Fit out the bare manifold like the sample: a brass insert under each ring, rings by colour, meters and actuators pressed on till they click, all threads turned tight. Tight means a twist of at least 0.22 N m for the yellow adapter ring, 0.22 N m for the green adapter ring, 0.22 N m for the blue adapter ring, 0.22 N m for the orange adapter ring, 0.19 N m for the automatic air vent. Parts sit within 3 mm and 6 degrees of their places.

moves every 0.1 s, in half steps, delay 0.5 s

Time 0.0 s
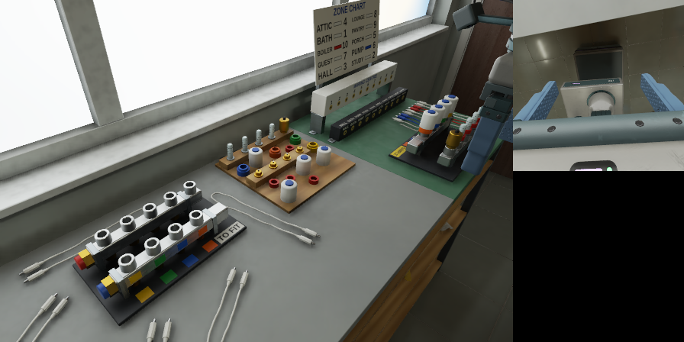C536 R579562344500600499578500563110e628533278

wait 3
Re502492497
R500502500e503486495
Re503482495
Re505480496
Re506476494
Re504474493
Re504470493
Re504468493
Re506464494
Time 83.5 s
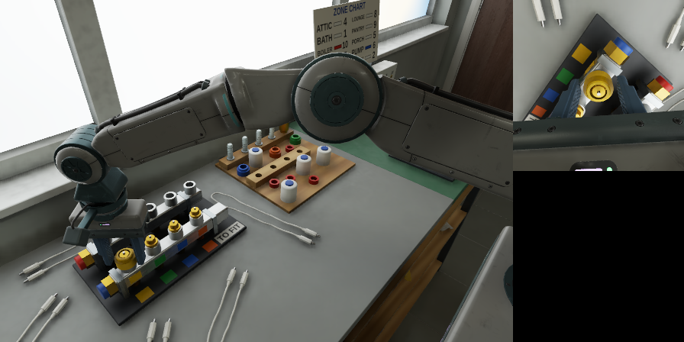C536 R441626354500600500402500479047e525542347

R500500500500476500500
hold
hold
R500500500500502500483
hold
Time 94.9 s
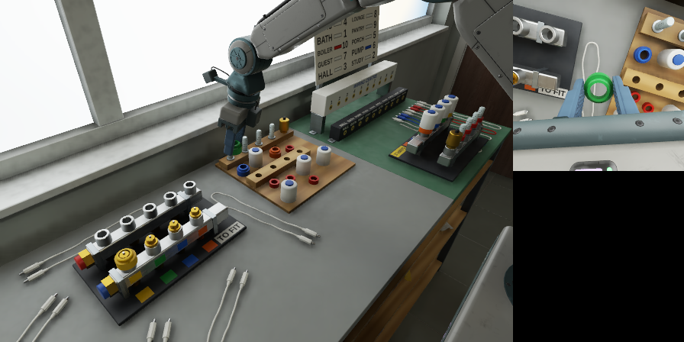C536 R484607416480598508536499593036e559506367

R426512388500474500500
R430522391500478500500
R437532405499482502500
R455538434499486502500
R476538463500490500500
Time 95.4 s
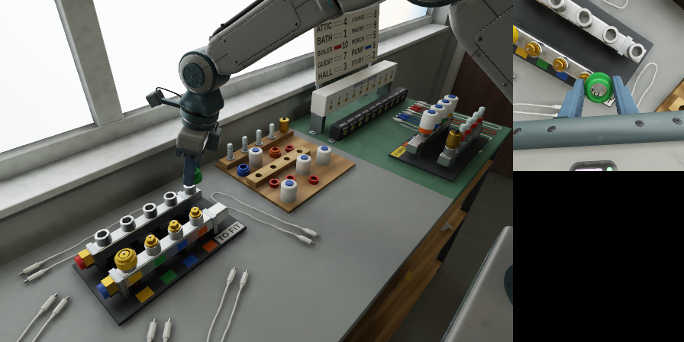C536 R464606386478598502508500600036e550508357

R491524485
hold
hold
hold
hold
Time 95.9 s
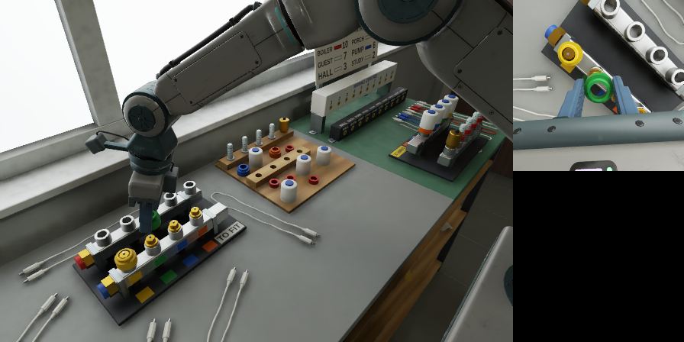C536 R450615364478598498493500600036e540516350

R499514502
R499528504
R499536504
R500532503
R500530500
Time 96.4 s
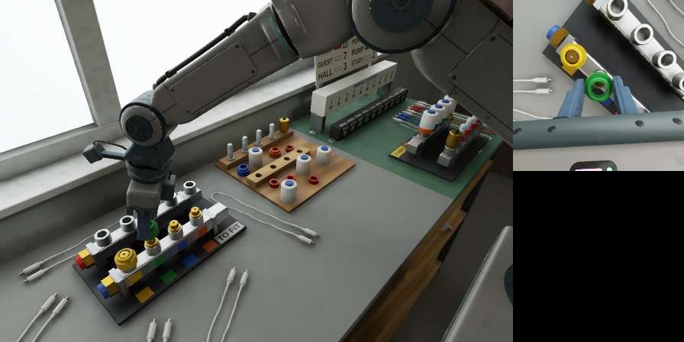C536 R450616364478598498492500600036e539517350

R500524500
R502516501
hold
hold
R502514501500500500510
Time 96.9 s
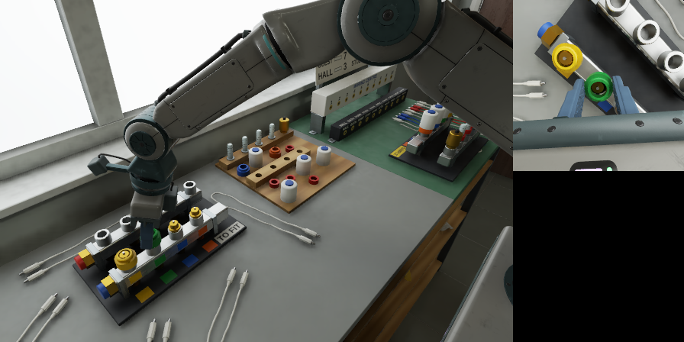C536 R449624364478598498492500600036e537521351

R502514501500500500509
R499510502
hold
R501494498501500493500
R501490498502500481500
R503490500501500473500
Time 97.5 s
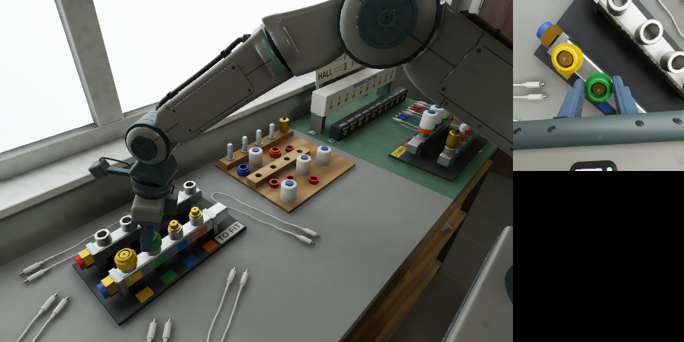C536 R450625364478598499492500600046e536521351

R504496501502500471500
R504502501503476477500
R501500498503432490500
R502498501502400497500
R503498502501388498500
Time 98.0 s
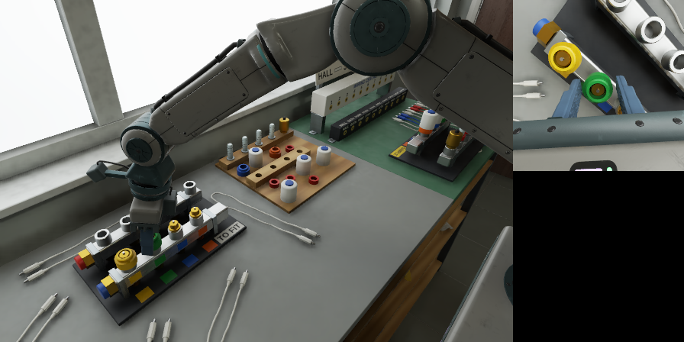C536 R450625364484599499492500600045e535523350

R500500500500386500500
R498500499500388500500
R502500501500388500500
R500500500500388500500
R500500500502388501500
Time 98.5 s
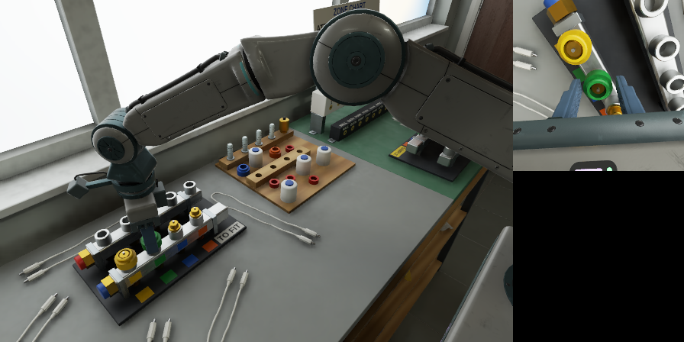C536 R450624364500600500443500582045e531532351

R500500500502388501500
R502500501500388500500
R500500500500388500500
R500500500500386500500
R500500500500386500500
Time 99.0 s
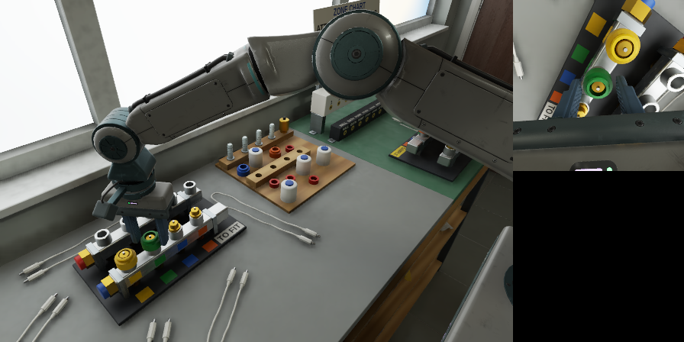C536 R450624364500600500400500502045e532534356

R500500503500412500500
R500500500500458500500
hold
R500500500500500500500
hold
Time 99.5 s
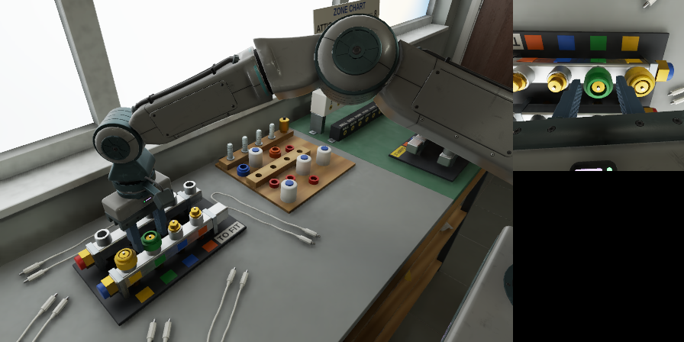C536 R450624364500600500448500415045e534536361

hold
R500500500500500500486
hold
hold
hold
R502500501502524501500
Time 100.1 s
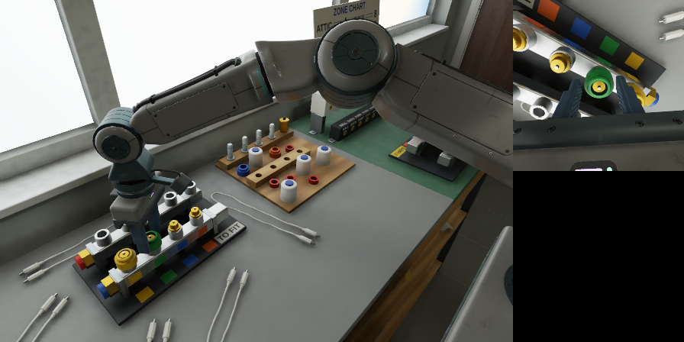C536 R450624364500600499485499401045e534538363

R502502501500568500492
R502504501500598500500
R502504501500608500500
R500504500500610500500
R501504498498610499500
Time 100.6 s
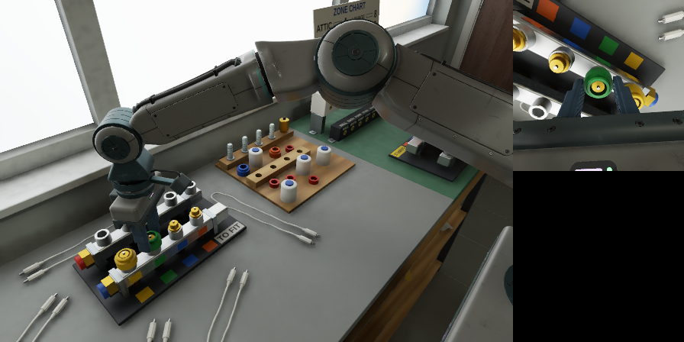C536 R450624364500600499484499401037e534537363

R501504498498610499500
R498504499500612500500
R498504499500612500500
R498504499499610502500
R498504499499610502500
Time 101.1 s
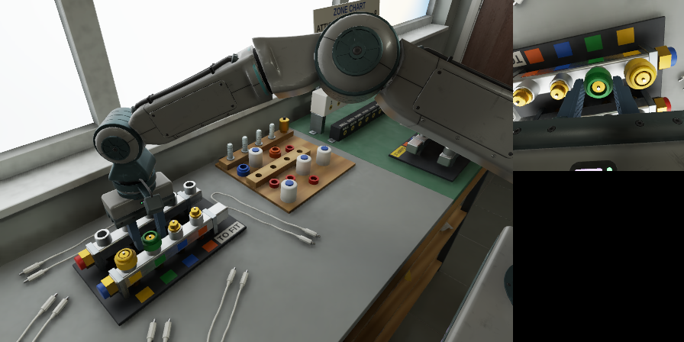C536 R450624364500600500417500444037e533535359

R497504498500610500500
R496504499500610500500
R496504499499610502500
R496504499499610502500
R496504499499610502500
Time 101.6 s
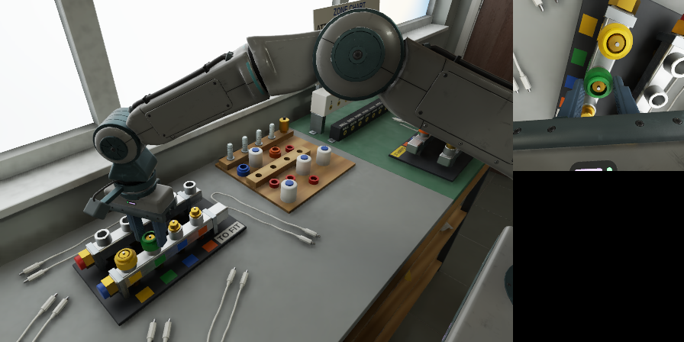C536 R451624364500600500413500550037e531532352

R496504499499610502500
R496504499499610502500
R494504501499610502500
R496504502499612502500
R496504502499612502500
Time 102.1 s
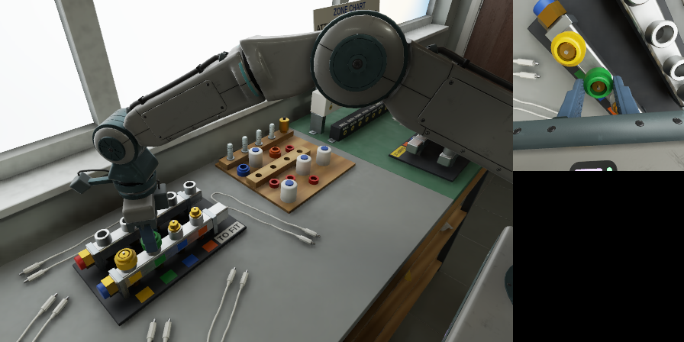C536 R451624364500600500497500600037e530530346

R496504502499610502500
R497504500499610502500
R497504500500610503500
R499504502502610501500
R499504502500610500500
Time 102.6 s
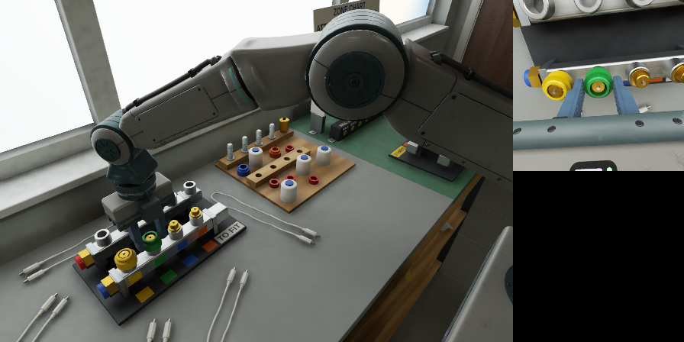C536 R451624364501600501577499564037e528530340

R499504502500610500500
R502504501502612501500
R502504501500612500500
R502504501500610500500
R503504500501610498500
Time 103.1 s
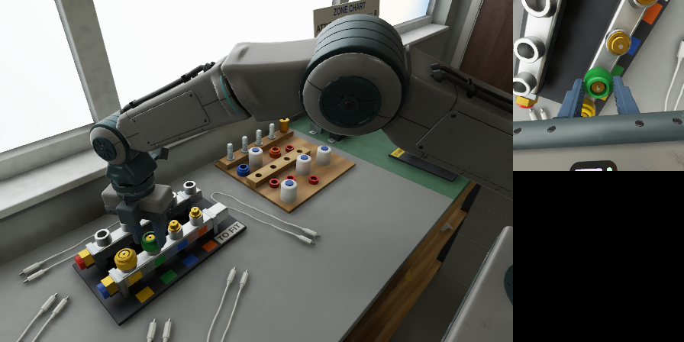C536 R450624364501600500591499459037e526532334

R503504500498610499500
R503504500498586499500
R501504498500544497500
hold
R502504497500500500500
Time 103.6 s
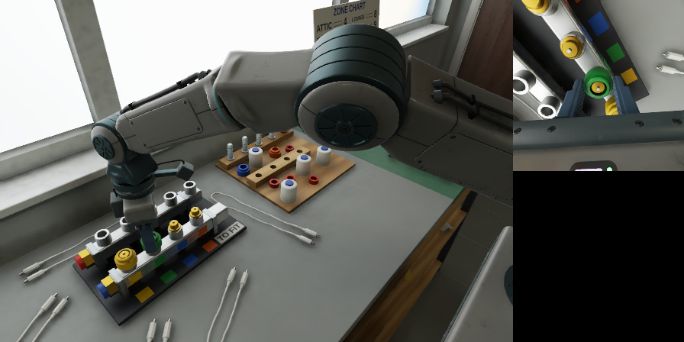C536 R450624364500600500513500401037e524534328

hold
hold
hold
R502504497498500499510
R502504497498500499508
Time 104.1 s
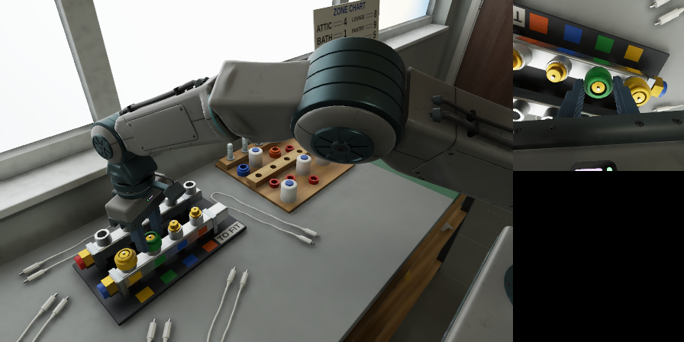C536 R450624365500600500463500407037e524535326

hold
R500502500501498498500
R500500500501474498500
R500500500500430500500
R500498500499398502500
R502498501500388500500
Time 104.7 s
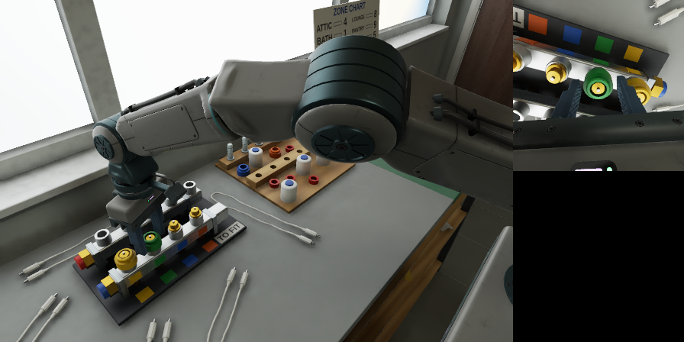C536 R450625364500600499463499407045e524535326

R500500500502386501500
R500500500500386503500
R502498501500388500500
R502498501500388500500
R498500499500386500500
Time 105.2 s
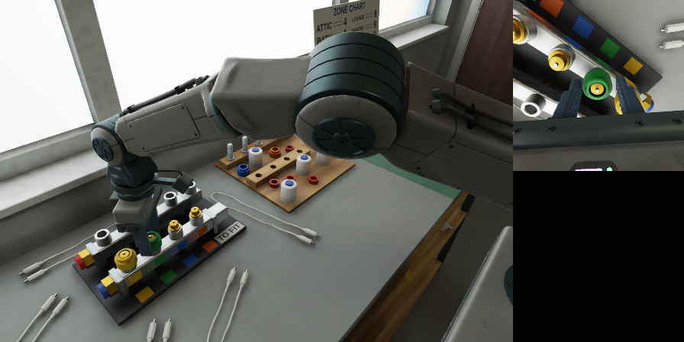C536 R450625364500600500517500401045e524534330

R500500500500386500500
R500498500500388500500
R502498501500388500500
R502500501500388500500
R500500500500386500500
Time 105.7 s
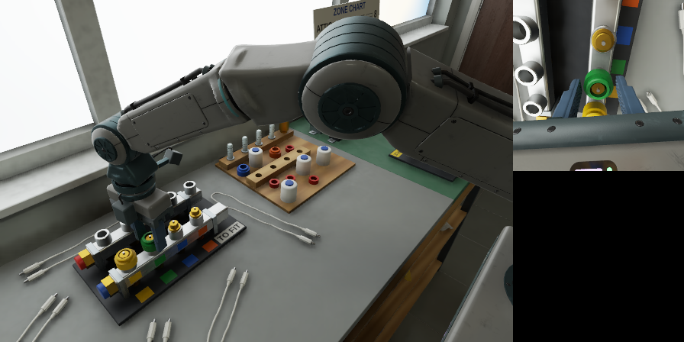C536 R450625364500600500594500465045e526531335

R499500502502386501500
R500500500502388501500
R500500500500388500500
R499498502500386500500
R500500500500386500500
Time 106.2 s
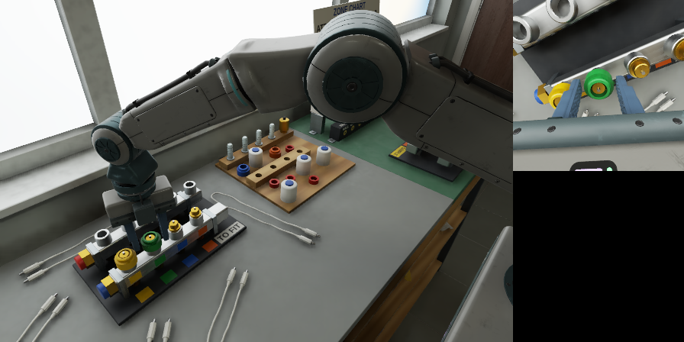C536 R450625364500600500577500564045e528531342

R502500501501388498500
R502500501503388500500
R500500500502388501500
R500500500500388500500
R500500500500386500500
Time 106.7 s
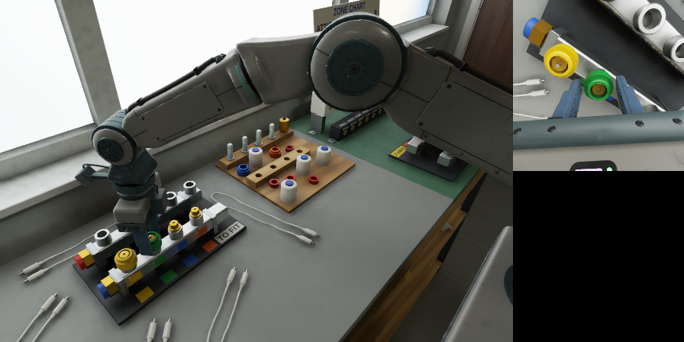C536 R450625364500600500483500599045e530531349

R500500500500386500500
R502498501500388500500
R500498500500388500500
R500500500502386501500
R500500500502386501500
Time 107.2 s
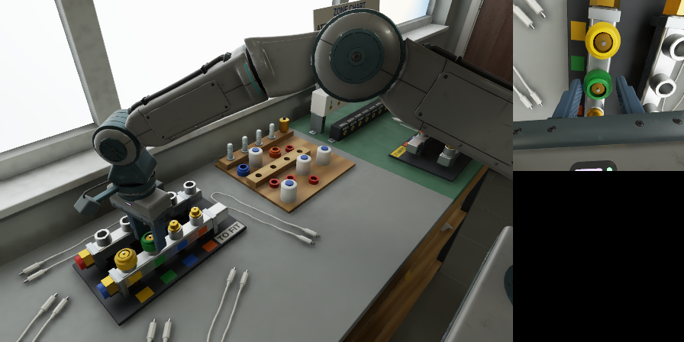C536 R450625364500600500406500535045e532533355

R502500501501388498500
R500500500501412498500
R500500500500456500500
hold
hold
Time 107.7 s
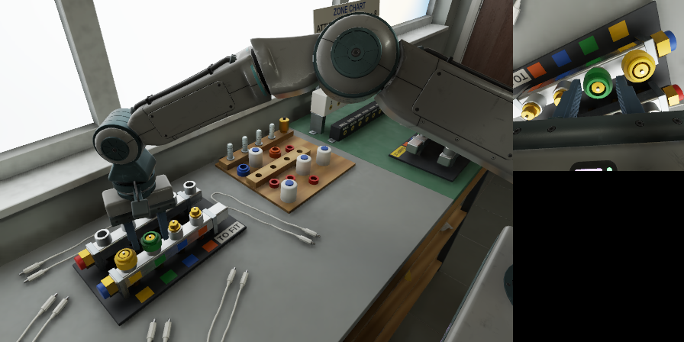C536 R450625364500600500417500445045e533535359

hold
R500500500500500500486
hold
hold
hold
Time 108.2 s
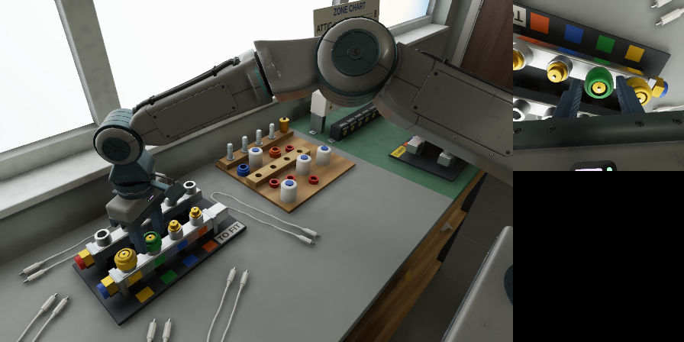C536 R450625364500600500464500407045e534537362

R502500501500526500492
R500500500500570500500e499496494
R500500500500602500500
R500500500499612502500
R500500500499612502500
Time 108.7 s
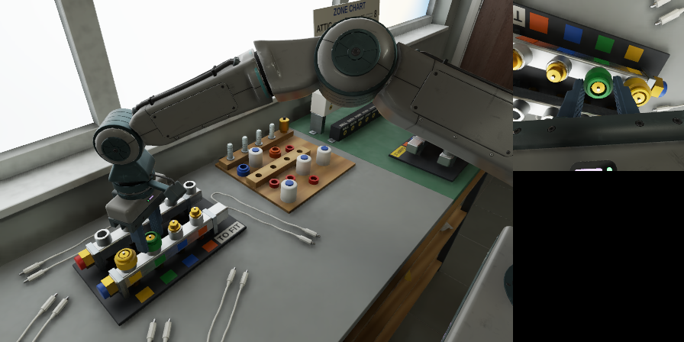C536 R450625364500600500464500407037e534537362

R500500500499614502500
R498500499499614502500
R498500499499612502500
R498500499499612502500
R498500499499614502500
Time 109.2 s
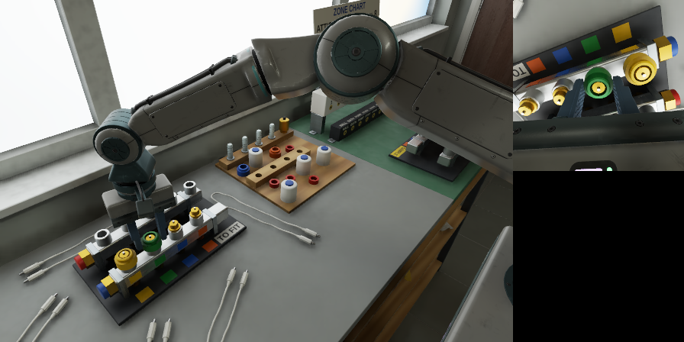C536 R450625364500600500406500466037e533535358

R497500500500614500500
R497500500500614500500
R497500500500614503500
R496500499500612503500
R496500499500612500500
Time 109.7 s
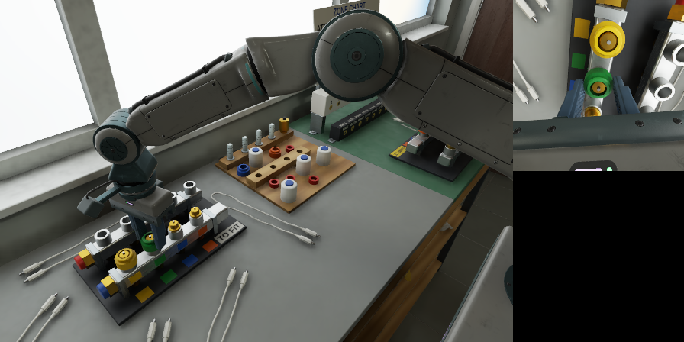C536 R451625364500600500424500565037e531532353

R497500500500614500500
R497500500500614500500
R497500500500612500500
R497500500502612501500
R497500500502614501500
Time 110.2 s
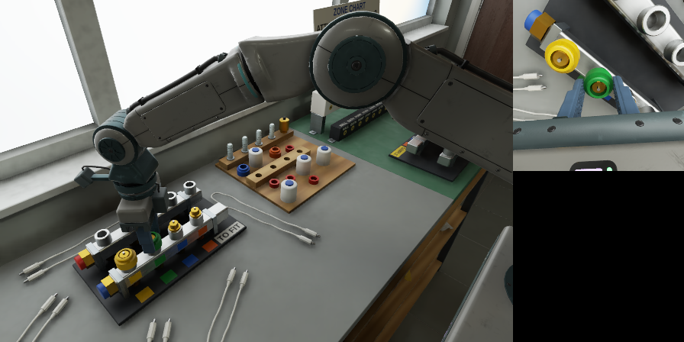C536 R451625364500600500507500600037e530531347

R497500500500614500500
R499500502500614500500
R499500502500614500500
R499502502500612500500
R500502500500612500500
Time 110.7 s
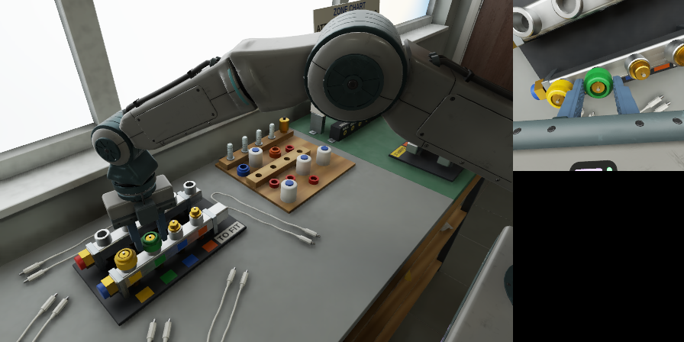C536 R451625364500600500594500534037e528531339

R500502500500614500500
R500502500500614500500
R502502501498612499500
R503502500498612499500
R503502500498614499500
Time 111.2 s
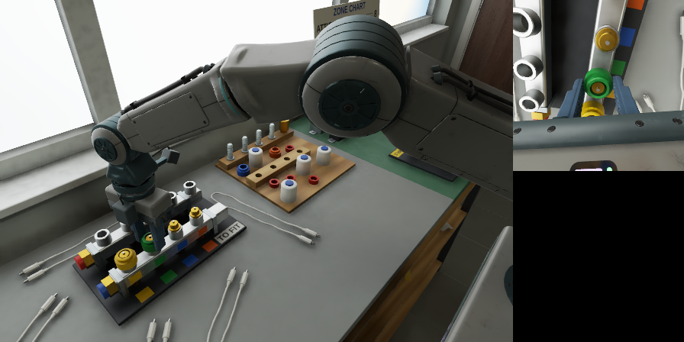C536 R450625364500600500577500436037e526532333

R501502498498590499500
R501502498498544499500
hold
hold
R501502498498500499510
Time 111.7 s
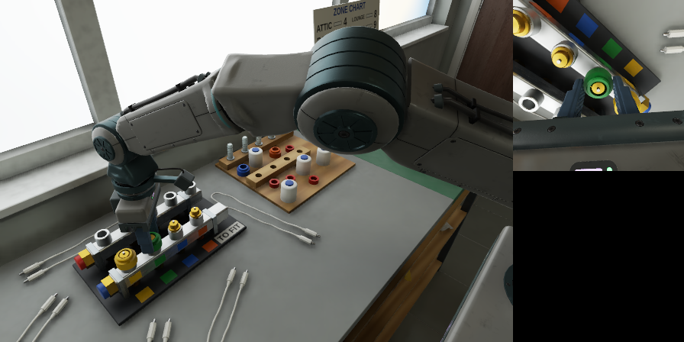C536 R450625364500600500483500402037e524534327

R501502498498500499508
hold
hold
R502498501500492500500
R500498500500454500500
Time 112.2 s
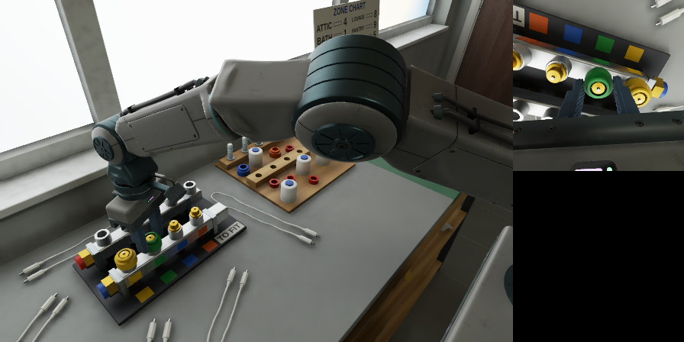C536 R450625364500600500464500407042e524535326

R500498500500412500500
R502498501500390500500
R502500501500386503500
R500500500500388503500
R500498500500388500500
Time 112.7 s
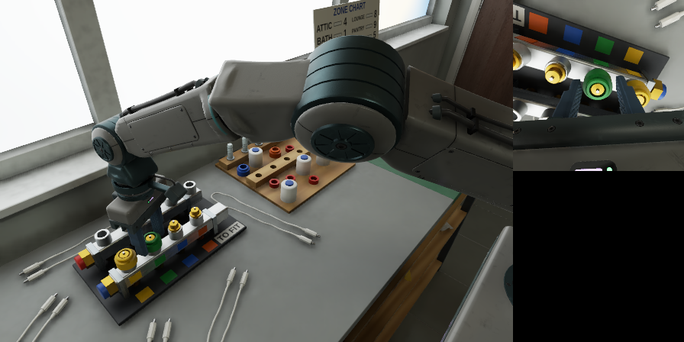C536 R450625364500600500477500403045e524534327

R499498502500386500500
R499500502500386500500
R502500501500388500500
R500500500500388500500
R500498500502386501500
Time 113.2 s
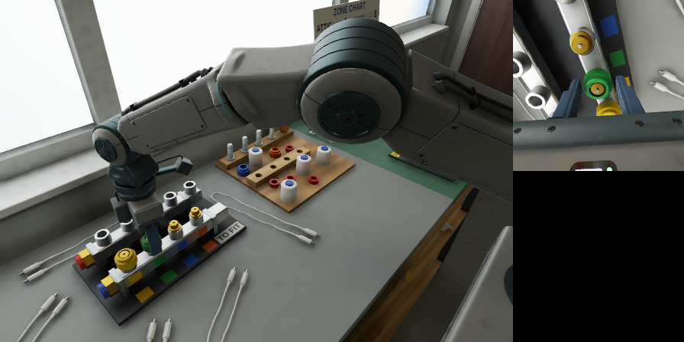C536 R450625364500600500571500430045e526532333

R500498500502386501500
R500498500500388500500
R500500503500388500500
R502500501500386500500
R501500498500386500500
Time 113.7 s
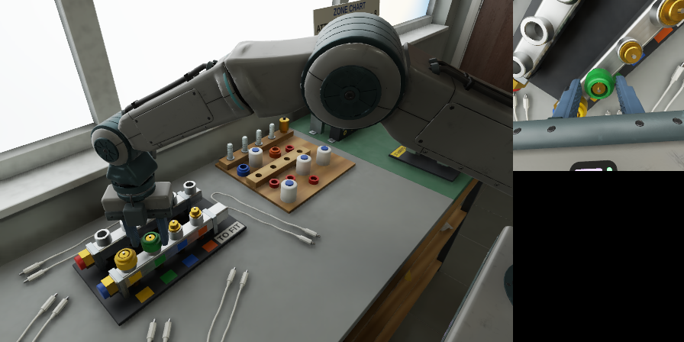C536 R450625364500600500599500517045e527531338

R500500500503388500500
R500500500503388500500
R500498500500388500500
R502498501500388500500
R500500503500386500500
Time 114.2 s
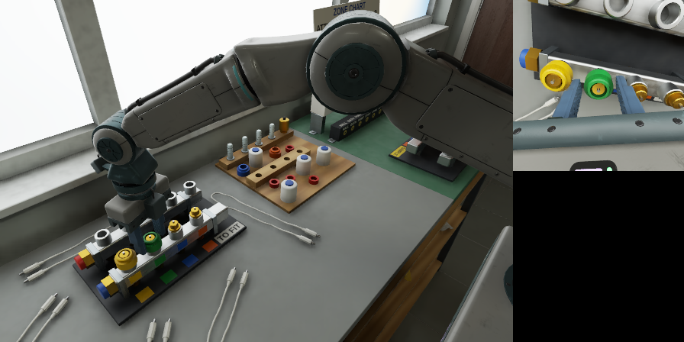C536 R450625364500600500524500597045e529531346

R500500500500386500500
R500500500500388500500
R500500500502388501500
R500500500502386501500
R500500500501386498500
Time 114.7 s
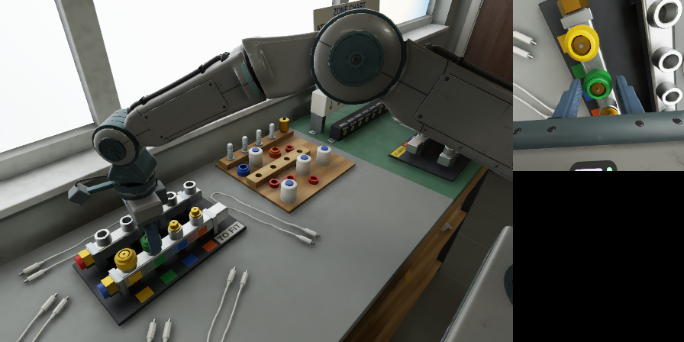C536 R450625364500600500436500577045e531531351

R502500501501388498500
R500500500500388500500
R502500501500388500500
R500500500500394500500
R500500500500432500500
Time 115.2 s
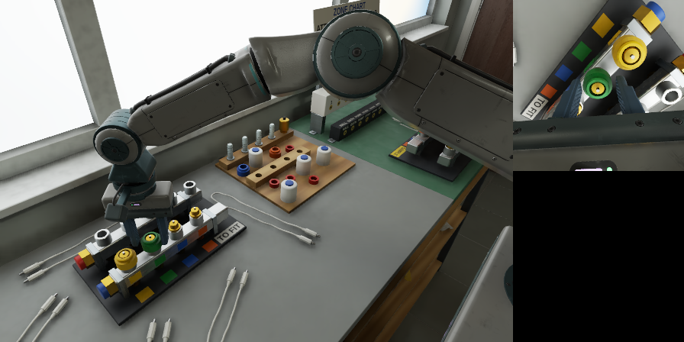C536 R450625364500600500401500483045e532534357

hold
hold
hold
R500500500500500500486
hold
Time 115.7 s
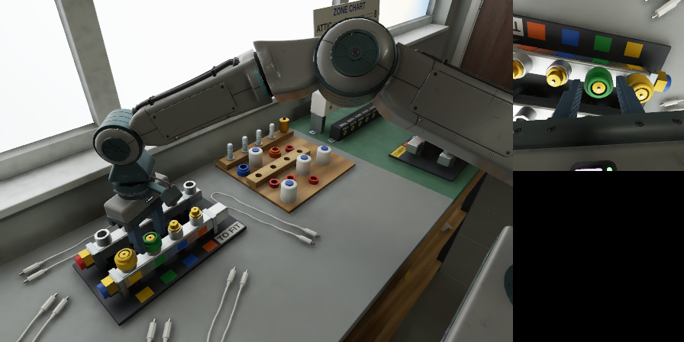C536 R450625364500600500460500408045e534537362

hold
hold
R502500501500526500492
R502500501500570500500
R500500500500602500500
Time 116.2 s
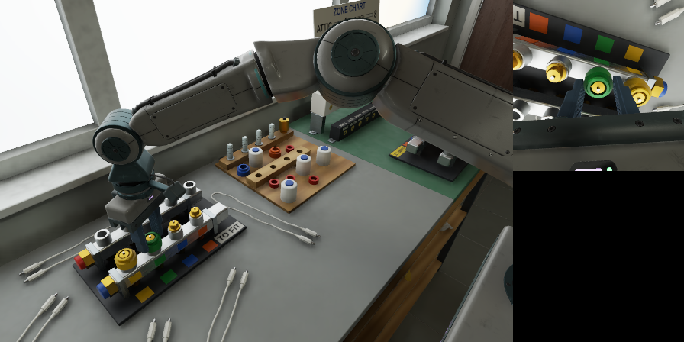C536 R450625364500600500464500407037e534537362

R500500500500612500500
R500500500500612500500
R500500500499612502500
R498500499499614502500
R498500499500614500500
R498500499500612500500
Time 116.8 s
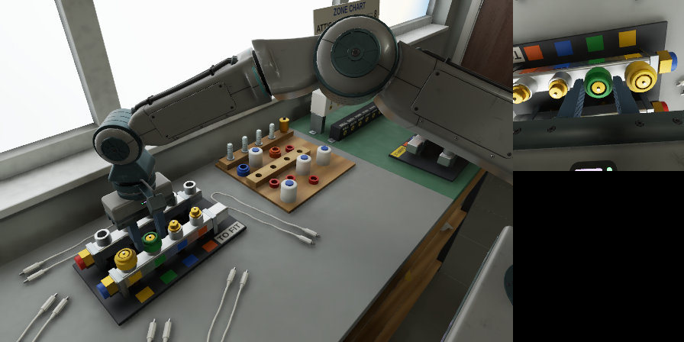C536 R450625364500600500415500448037e533535359

R498500499500612500500
R498500499499614502500
R497500500499614502500
R496500499500612500500
R496500499500612500500
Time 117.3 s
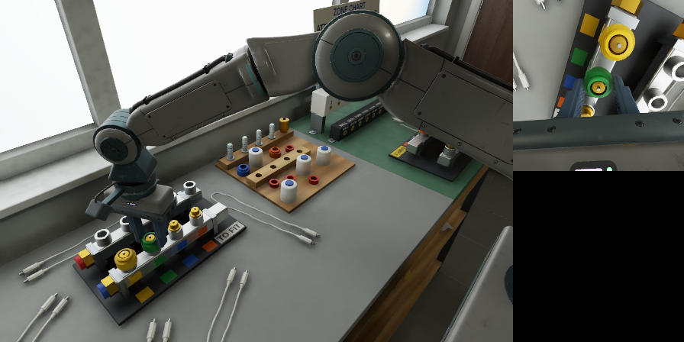C536 R451625364500600500412500547037e531532353

R496500499499614502500
R496500499499614502500
R496500502499614502500
R496500502499612502500
R496500502500612500500
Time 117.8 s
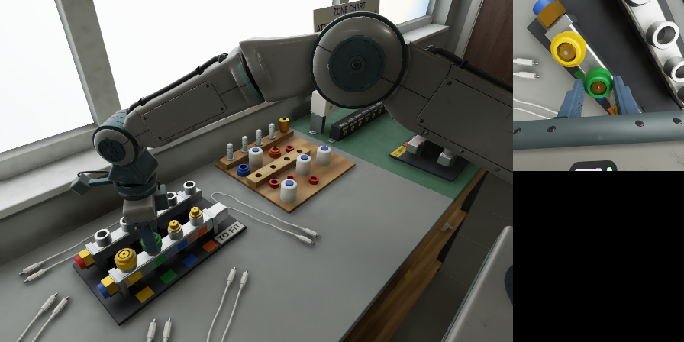C536 R451625364501600500496500600037e530531347

R497500500500614500500
R497500500502614501500
R499500502502614501500
R499500502500612500500
R499500502500612500500
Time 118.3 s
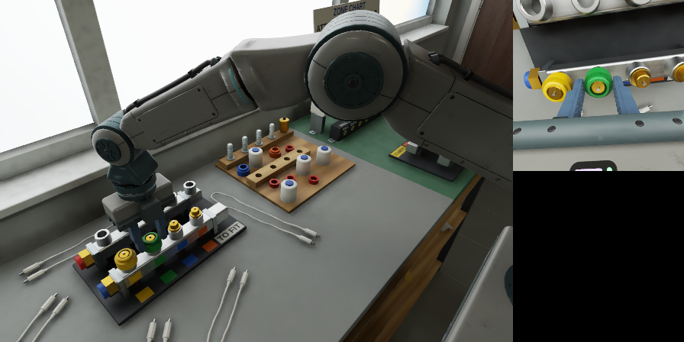C536 R451625364501600500585499553037e528531340

R499500502500614500500
R500500500500614500500
R502500501500612500500
R502500501500612500500
R503500500498602499500
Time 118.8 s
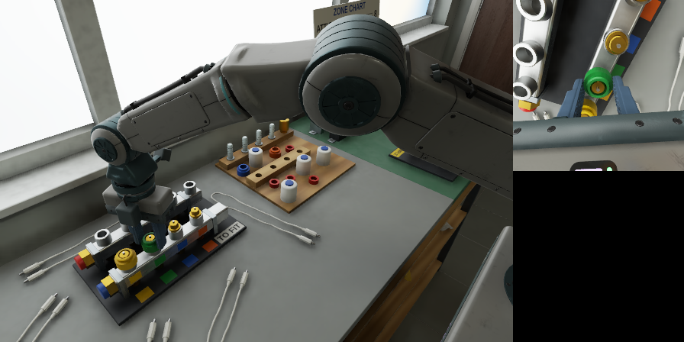C536 R450625364500600500593499463037e526531335

R503500500498580499500
R503500500498564499500
R501500498498558499500
R501500498498544499500
R501500498498524499500
